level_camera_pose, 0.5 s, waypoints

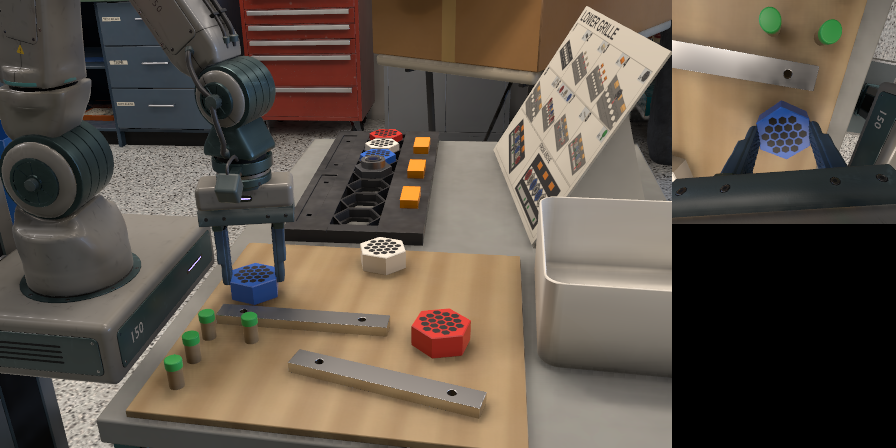R -121 406 780, -1 100 0, -100 -1 -4, 53. Camera 1276, -2 41 91, 100 5 0
R470602445499600500400499496053

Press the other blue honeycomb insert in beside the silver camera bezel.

R478588462500600500401500488043
